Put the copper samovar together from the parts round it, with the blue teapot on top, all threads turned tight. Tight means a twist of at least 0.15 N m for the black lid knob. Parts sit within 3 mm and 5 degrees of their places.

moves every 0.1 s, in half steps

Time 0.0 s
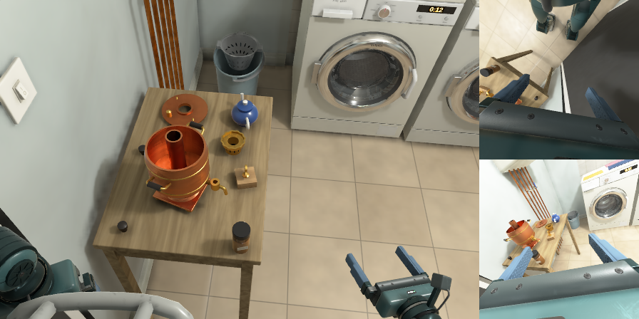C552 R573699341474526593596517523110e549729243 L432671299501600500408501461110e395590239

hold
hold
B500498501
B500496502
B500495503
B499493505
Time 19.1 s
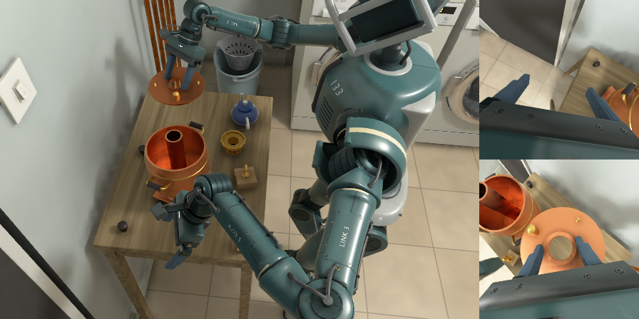C552 R456708481469587461422501563062e537695526 L463714354450586491483500599110e535664299

R505454454500464500500
R505460452500464502500
R506464450498464502500
R508468448498464500500
R508472444500466500500
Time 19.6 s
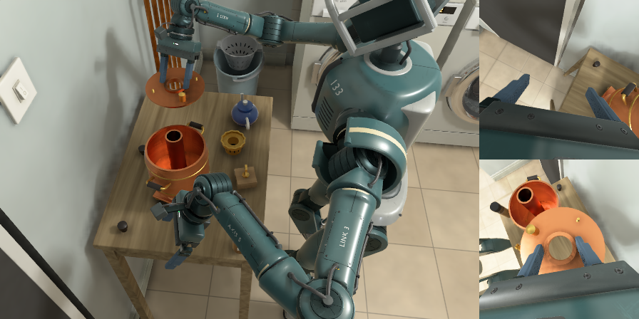C552 R458699467484586452406501533062e529687519 L463714354450586491483500599110e535664299

R506476442500466500500
R506482440500464500500
R508488436500464500500
R506492434500464500500
R506494432498464500500
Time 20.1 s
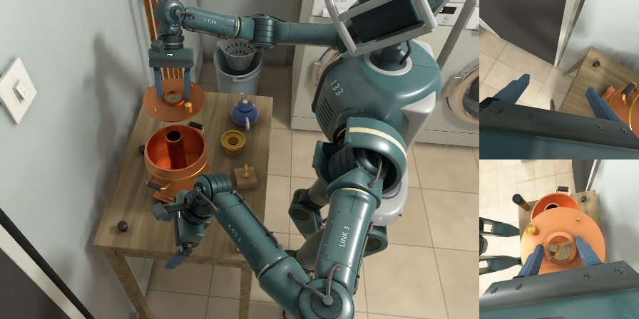C552 R459696450502586449400501499062e521680506 L463714354450586491483500599110e535664299

R506496434498464500500
R508498434500464500500
R508498434500466500500
R508498434500466502500
R506504444500470502500
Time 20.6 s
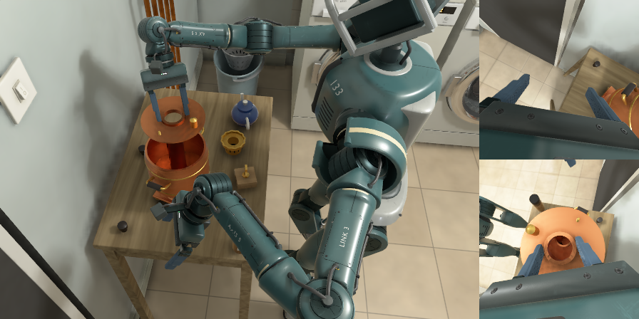C552 R461696432518586452406501466062e516672489 L463714354450586491483500599110e535664299

R505510456500476500500e495468452
R503512476500486500500e497478474
R500510492e500492490 Le500502500
R500506500
R500504500
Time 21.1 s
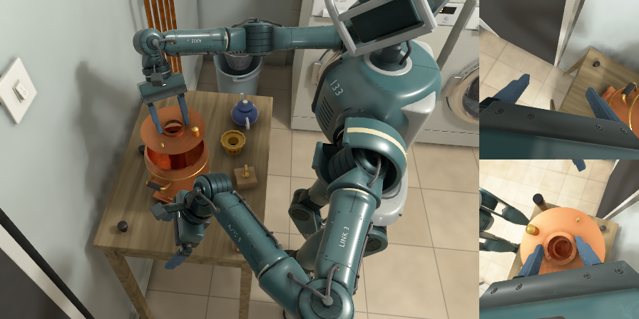C552 R461699428522586454409501458062e516668482 L463714354450586491483500599110e535664299

hold
R500498500500500498500
hold
hold
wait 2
R500506500
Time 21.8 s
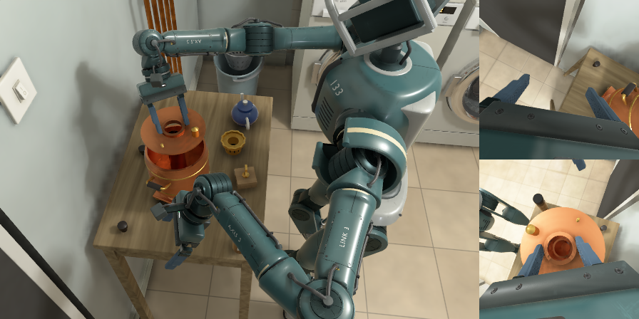C552 R461699428523586454409502458062e516668482 L463714354450586491483500599110e535664299

R498512502498500502500
R498514502
R500512502
R500512500
R500512500
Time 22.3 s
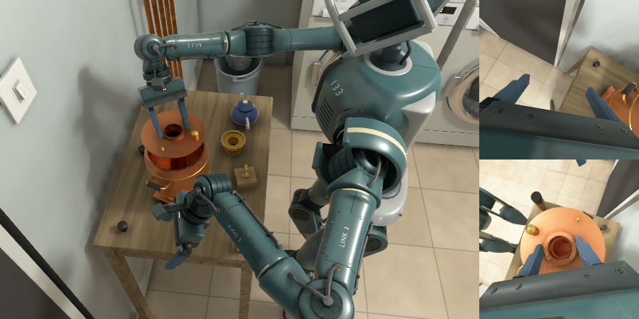C552 R461703428522586454409500458062e516671483 L463714354450586492483500599110e535664299

R500516500
R500520500
R500526500
R500530500
R500530500
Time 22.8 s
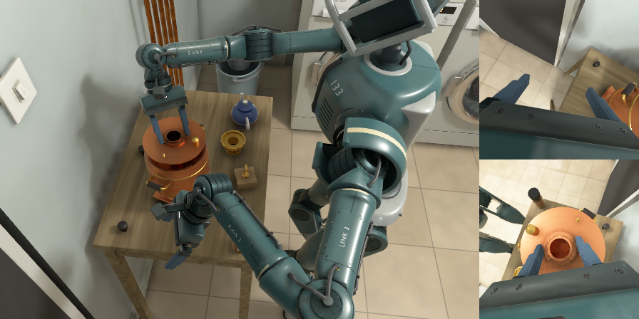C552 R461710428522586454409500458062e516674483 L463714354450586492483500599110e535664299

R500524502
R500520502
R500516500
R500514500
R500512500
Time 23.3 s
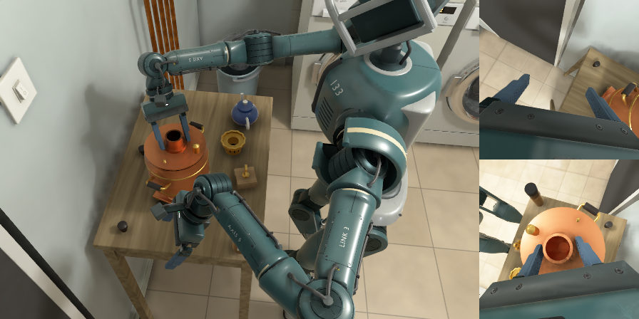C552 R460716428522586454409500458062e517677483 L463714354450586491483500599110e535664299

hold
hold
hold
R500500500
R500500498500500500513
hold
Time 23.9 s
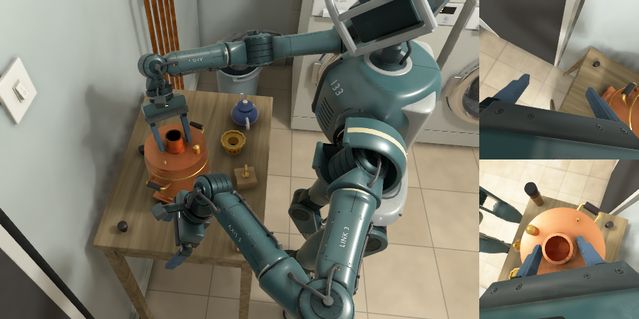C552 R461716428522586454409501458072e517677483 L463714354450586491483500599110e535664299

hold
hold
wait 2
R502484502 L506506512500504498460
R500468502 L511516528500508496460
R498444502500502500500 L521526549500512494460
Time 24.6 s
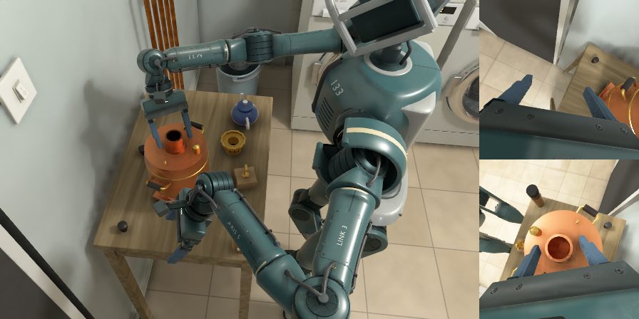C552 R460712428522586454409501458075e516676483 L464716358452587493487500599096e534663299

R494428506500504500500 L528536565500516492460
R479430523498516502500 L536542577500522492460
R463446539496528502493 L539546587500524490460
R453470549494534502500 L539548591500524490500e429480544
R448490550494536502493 L539546591500526492500e426482552
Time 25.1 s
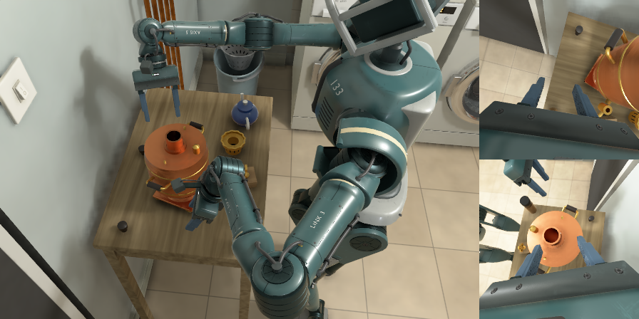C552 R452698437510584447402498479064e516668487 L474728380459591502508501600051e518659308

R453506547494538502500 L541538593502526498500e428490558
R457516541494536502493 L541528597504526502500
R461526539496536502500 L541518599504528508500
R463534535496536502493 L539508599506528514500
R467540531494536504500 L535502593505526518500
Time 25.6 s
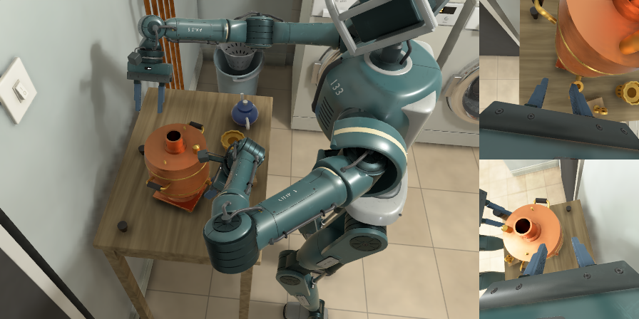C552 R441704447490582444401496513049e517673496 L485734407455588516532500595042e499659327

R469546529494538504495 L528502579506522516500
R471552527494538502500 L514514550504514510500
R473556523494536502500 L501522524502506504500e485512530
R475558521496536502500 L498516506502502502500
R477562521496536502500
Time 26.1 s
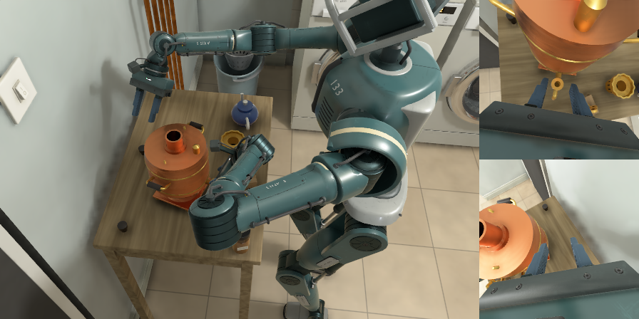C552 R434719454468579447412496547044e522684504 L488737416450584522541500591042e492662339

R477562521494536504500 L500500500
R477562523494536504500
R477564523494538502500
R479564523494536502500
R479562523496536502500
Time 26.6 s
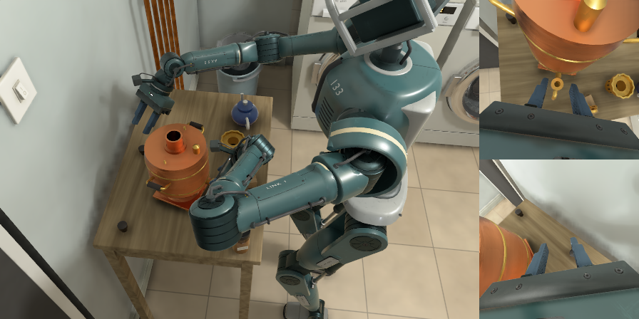C552 R428736460450575457432497574044e526695507 L488737416450584522541500591042e492663338

R479564523496538502500
R479566521494536502500e511534482
R479568521494534502500
R486562516496524502500
R492556510500514502500
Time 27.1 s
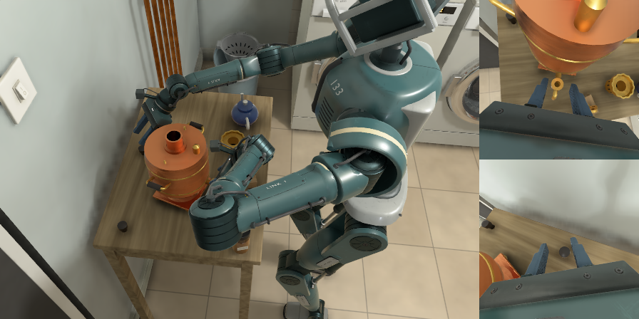C552 R424754466438573470456499590044e529702503 L488737416450584522541500591042e492663338

R496540506500508500500
R498520502
R500506500
hold
hold
hold
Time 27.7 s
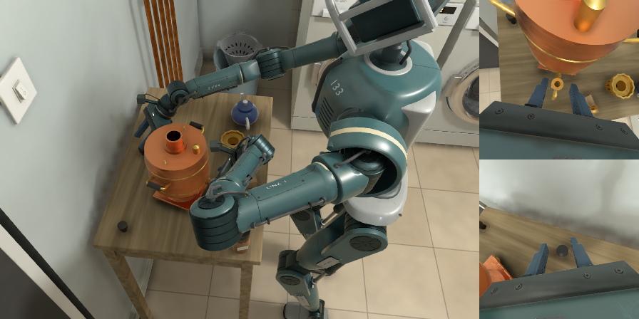C552 R423758466438573472458499591044e529704500 L488737416450584522541500591042e492663338

R500510500
R502524500
R502536500
R500540500
R500534500
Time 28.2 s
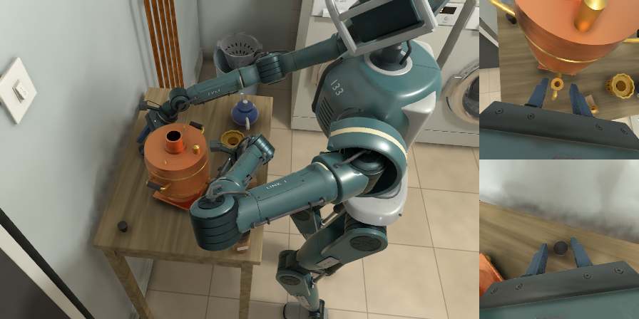C552 R424766466438573472458499591044e529705497 L488737416450584522541500591042e492663338

R500522498
R500516500
R500514500
R500510500
hold
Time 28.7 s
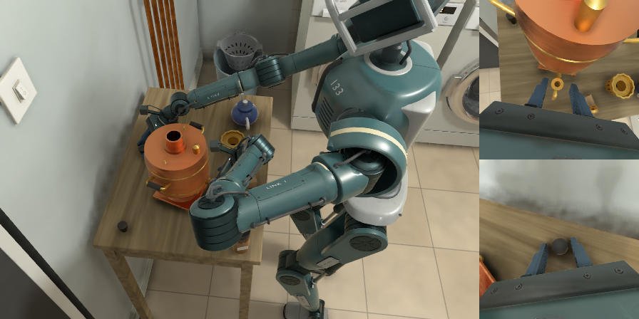C552 R424769466438573472458499591044e528705493 L488737416450584522541500591042e492663338

hold
hold
R500500500500500500496
hold
R500500500500500500496
hold
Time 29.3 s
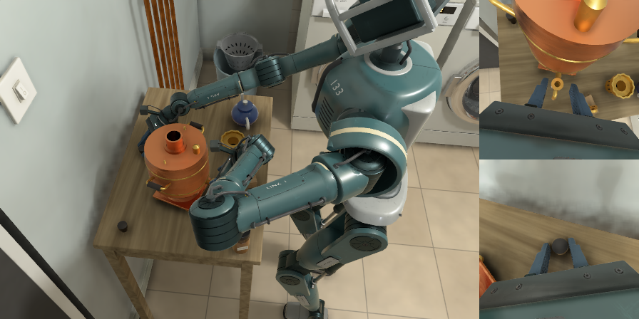C552 R424769466438573472458499591036e528705493 L488737416450584522541500591042e492663338

R500500500500500500496
hold
R500500500500500500496
hold
R500500500500500500496
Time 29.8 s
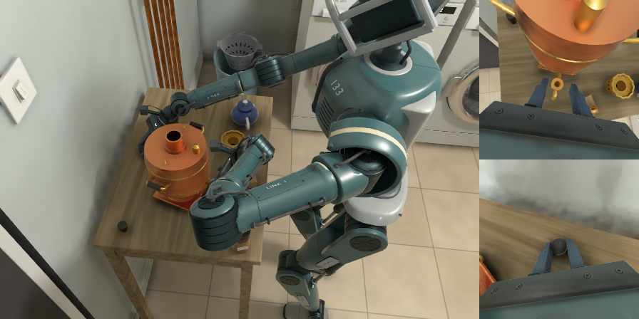C552 R424769466438573472458499591027e528705493 L488737416450584522541500591042e492663338

hold
R500500500500500500496
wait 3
R500484500
R500464500
R502440500
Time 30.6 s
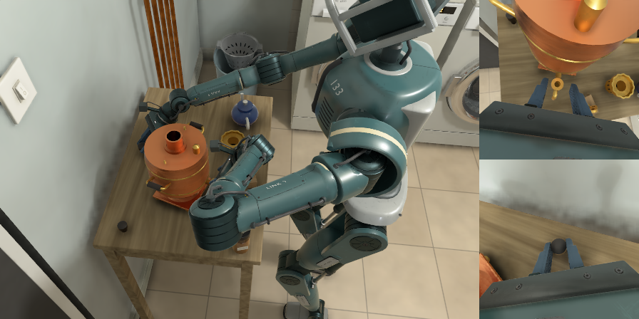C552 R424764466438573472458499591027e529705496 L488737416450584522541500591042e492663338

R508420498500496500500
R518402493500492500500
R526396487500490500500
R533394483500488500500
R535396481500486498500
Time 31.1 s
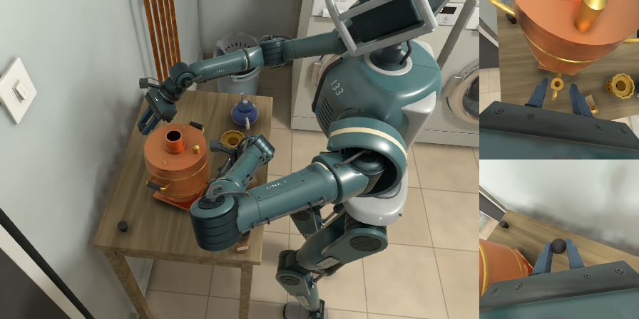C552 R430738463440573467451499587027e531700510 L488737416450584522541500591042e492663338

R535396479500486498500
R535396479498486500500e497472524
R537396479498486500500e497472520
R541400477500486500500
R551408474500486500500
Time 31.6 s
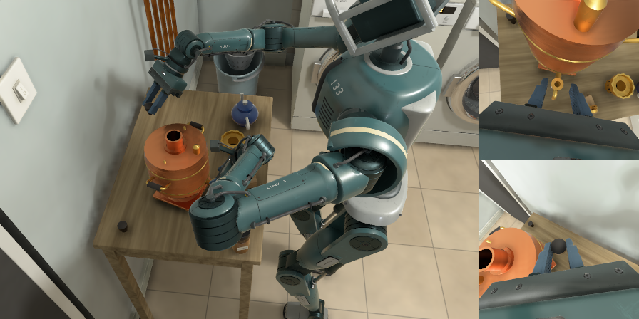C552 R440710457445573460440499580027e530692518 L488737416450584522541500591042e492662338

R563420466500484500500
R579444458500484500500
R587470453500486498500
R581502456500488498500
R567520462498490500500
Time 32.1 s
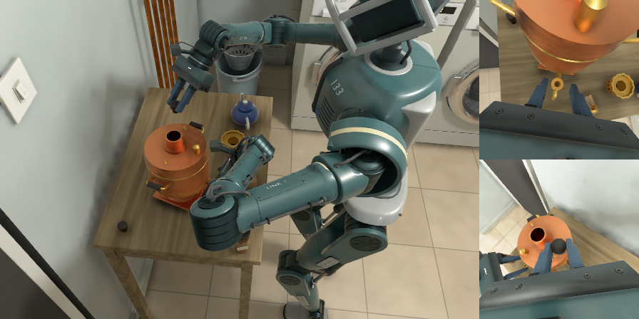C552 R461701445450573453431499572027e532690522 L488737416450584522541500591042e492662338

R539526479498494500500
R514522492
R502516498
R500510498
R500506500
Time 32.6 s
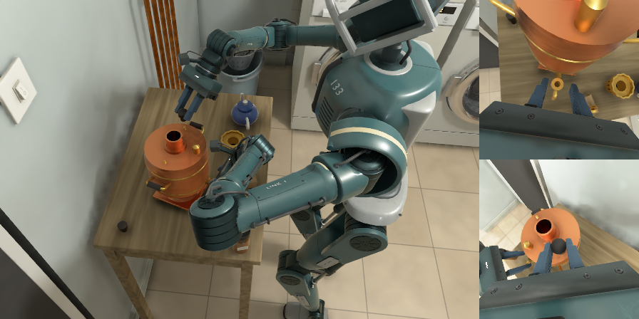C552 R464705443451573452430500571027e535694523 L488737416450584522541500591042e492662338

R500504500
hold
hold
hold
R500512498
R500524498
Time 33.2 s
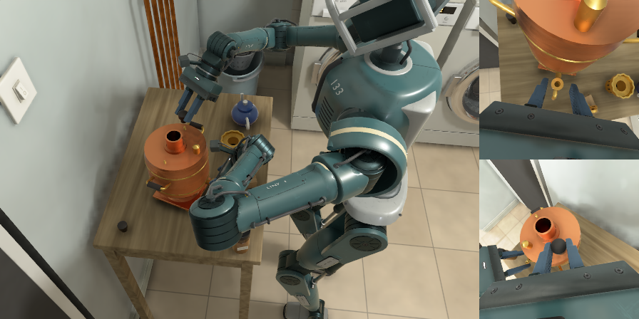C552 R465707443451573452430500571027e535694523 L488737416450584522541500591042e492662338

R500526498
R502518500500500498500
R502514500
R500512500
R500512500
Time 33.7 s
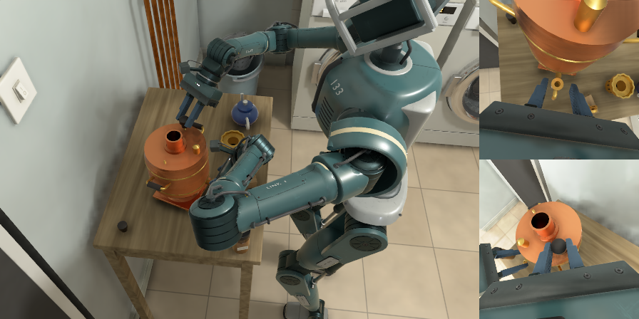C552 R465712443452573452430500571027e536697523 L488737416450584522541500591042e492662338

R500512500
hold
hold
hold
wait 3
R500506500
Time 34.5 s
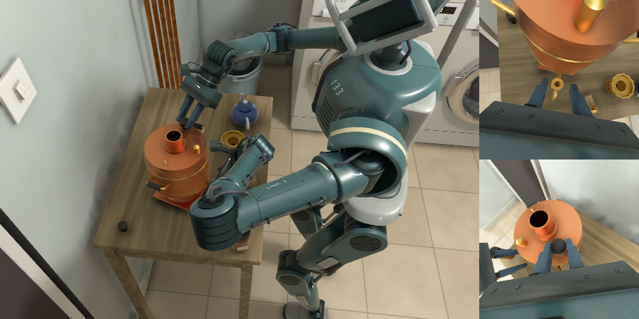C552 R465713443452573452430500571027e537697523 L488737416450584522541500591042e492662338

R500512500
R500510500
R500508500500500500511
hold
hold
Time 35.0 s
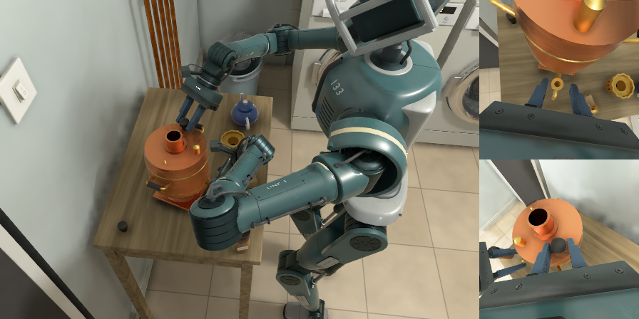C552 R465715443452573452429500571036e537698523 L488737416450584522541500591042e492663338

hold
R500500500502500500500
R500500500504500496500
R500500500508500492500
R500500500514500484500
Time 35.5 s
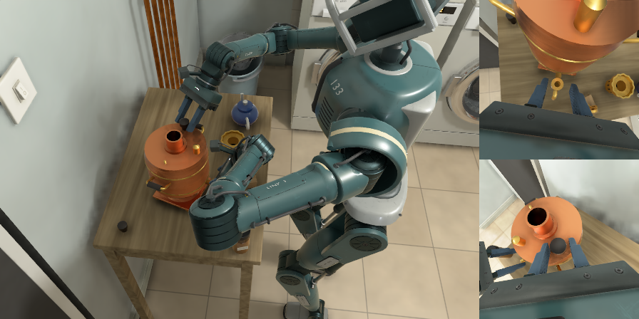C552 R465715443454576454429500571038e536697522 L488737416450584522541500591042e492662338

R500502502521500479500
R500500502525500477500
R502500502527500475500
R502500502527500473500
R502498502527500473500
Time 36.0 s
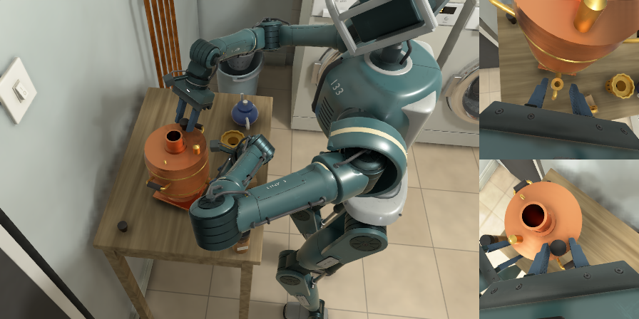C552 R465715444473592473429500571038e526686513 L488737416450584522541500591042e492662338

R502498502527500473500
R502498502527500473500
R502498502527500475500
R502496500523500479500
R502498500516500484500
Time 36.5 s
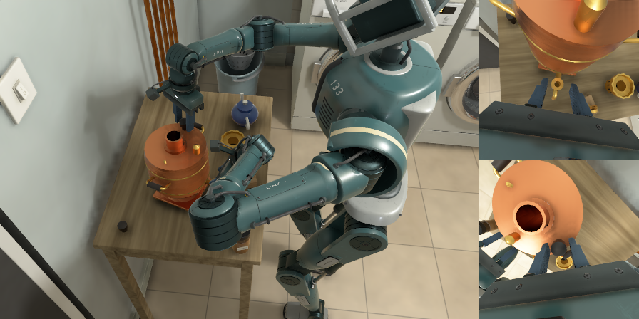C552 R465714444496600496430500571038e518676498 L488737416450584522541500591042e492662338

R502498502510500490500
R502498502506500494500
R500500500
hold
R500500500500500502496
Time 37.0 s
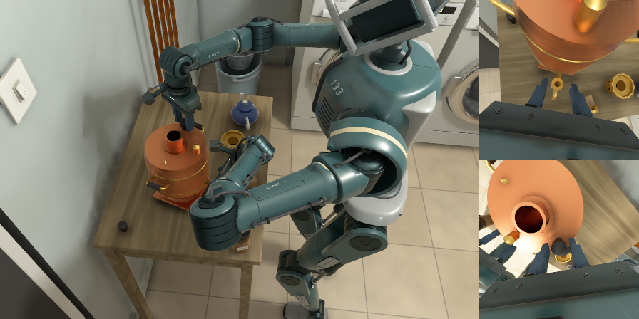C552 R465714445502600502430500571038e517674495 L488737416450584522541500591042e492662338

hold
R500500500500500500496
hold
R500500500500500500496
hold
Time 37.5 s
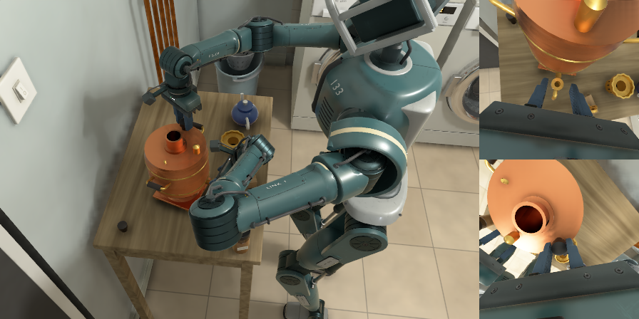C552 R466714445501600502430500571027e517674495 L488737416450584522541500591042e492662338

R500500500500500500496
hold
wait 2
R500502500500540500500e500480508 L498512500
R500504500500582500500 L496522502
R500506500500598500500 L492528502
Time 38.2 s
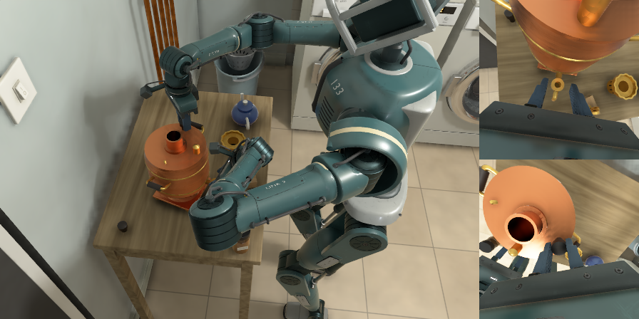C552 R466714445501600501462499592027e517671496 L487740416450584522541500591042e492664339

R500506500500598500500 L492530502
R500508500500598500500 L492530502
R500508500502598500500 L494526502500498498500
R500508498502598500500e500498500 L496516502
R500508498502600500500e500498500 L500504500500500500496
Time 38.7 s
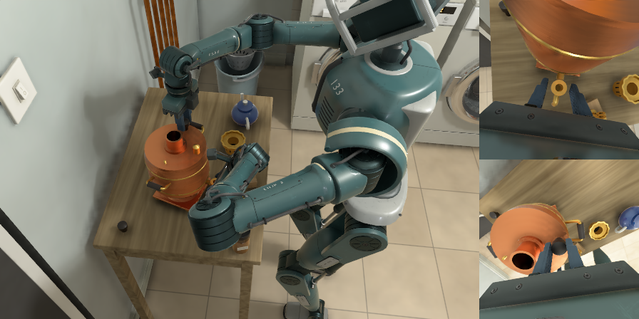C552 R466714445501600501551499586027e517672495 L486746417451584522540500592042e491668340

R500508498502600500500 L500500500
R500508498502598500500 L498500500500500500496
R500508498502596500500 L498500500
R500508498502598500500 L500500500500500500496
R500508498502600500500
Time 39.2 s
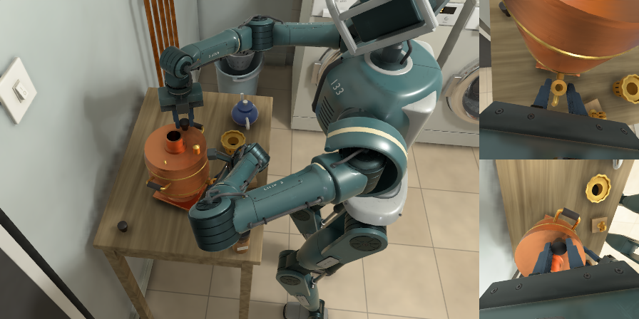C552 R465714444501600501599499511027e517673495 L486746417450584522540500592030e491668340

R500508498500598500500 L500500500500500500496
R500508498500598500500
R500508498500592500500 L500500502500500500496
R500508498500558500500
hold
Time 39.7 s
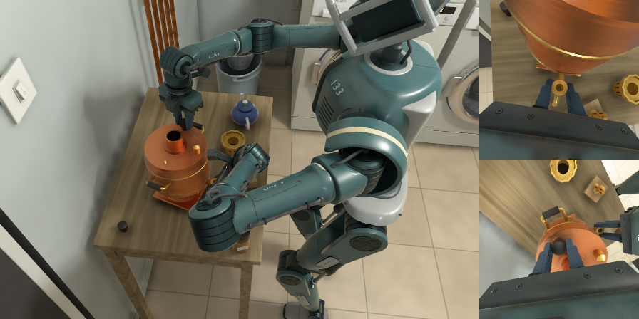C552 R465714444501600501582500443027e517675494 L486746416450584522540500592027e491668340

hold
hold
R500508498500500500510
R500508498500500500508
hold
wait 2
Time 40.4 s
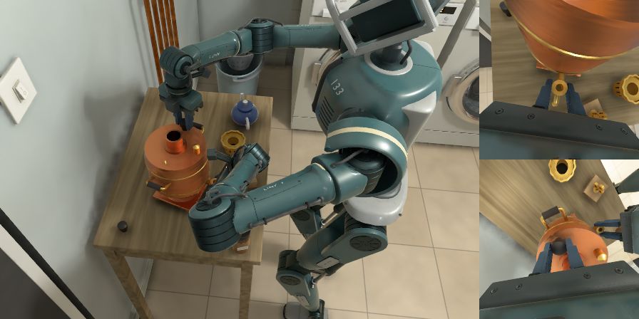C552 R465714444501600501582500442027e517675494 L486746416450584522540500592027e491668340

hold
hold
hold
R500498500500474500500
R500498500500430498500
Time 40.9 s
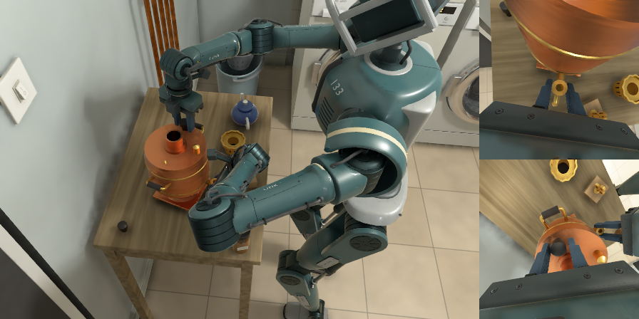C552 R466715444501600501586500449035e517675494 L486746416450584522540500592027e491668340

R500500500500400500500
R502500500500390500500
R502500502500390500500
R500500502498390500500
R500498502498390498500
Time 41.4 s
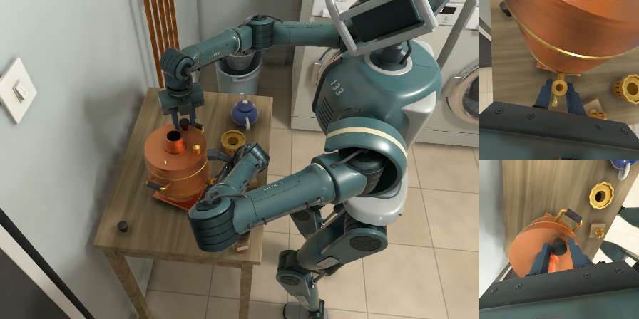C552 R466715444501600501590499544035e517672496 L486746416450584522540500592027e491668340

R500498502500390498500
R500500500500390500500e500498500
R500500500498390500500
R500500502498388500500
R498498502498388500500
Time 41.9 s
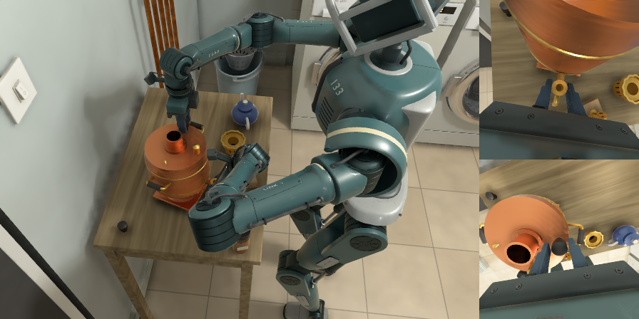C552 R466714444501600501508499600035e517670496 L486746416450584522540500592027e491668340

R500500500500390500500
R500500500500390500500
R500500502498388500500
R498500502498390500500
R498498500500390500500
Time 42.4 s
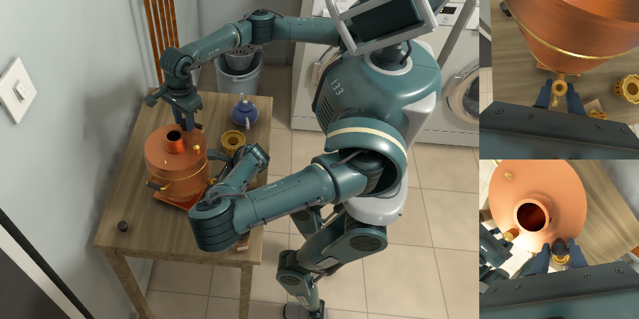C552 R465714445501600501418500557035e517668497 L486746416450584522540500592027e491668340

R500498500500390498500
R500500500500388498500
R500500500498388500500
R500500500498388500500
R500500500500390500500
